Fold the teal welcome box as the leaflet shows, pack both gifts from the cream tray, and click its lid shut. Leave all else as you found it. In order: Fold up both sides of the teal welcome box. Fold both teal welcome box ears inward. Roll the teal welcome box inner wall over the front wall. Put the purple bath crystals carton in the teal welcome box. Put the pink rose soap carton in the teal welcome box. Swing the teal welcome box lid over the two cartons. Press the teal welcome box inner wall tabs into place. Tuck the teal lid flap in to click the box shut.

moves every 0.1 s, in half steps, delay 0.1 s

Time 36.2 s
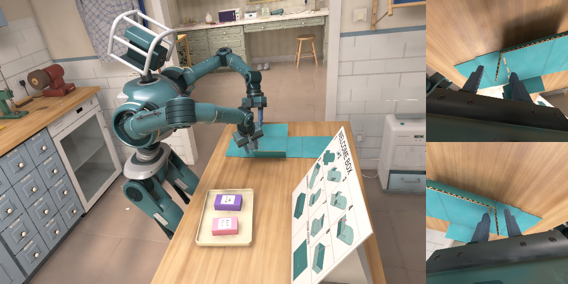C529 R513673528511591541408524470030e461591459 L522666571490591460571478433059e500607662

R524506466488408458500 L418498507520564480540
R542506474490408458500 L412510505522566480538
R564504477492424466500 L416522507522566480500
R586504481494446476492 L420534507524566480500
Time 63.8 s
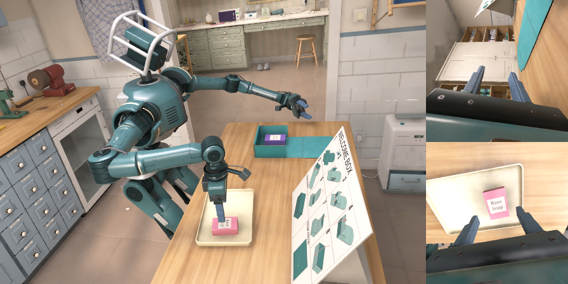C529 R481664432499600500492500400076e407611430 L585662574525493403526597499050e504640650

R504560496
R502558498
R500546500
R500530500
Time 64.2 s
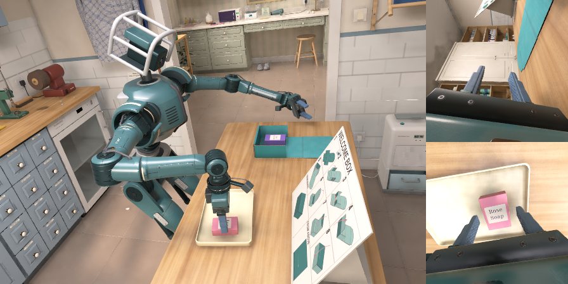C529 R482674431499600500493500400076e408613430 L585662574525493403526597499050e504640650

R500516500
hold
hold
R500500500500500500464
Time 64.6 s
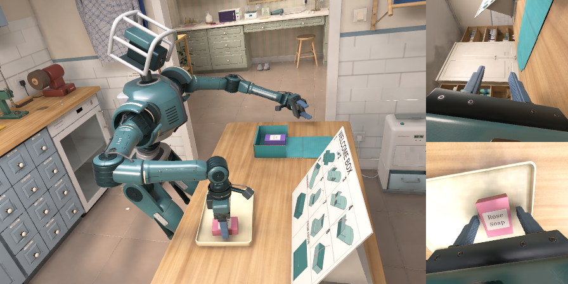C529 R482680431499600500493500400076e408614430 L585662574525493403526597499050e504640650

hold
hold
hold
hold
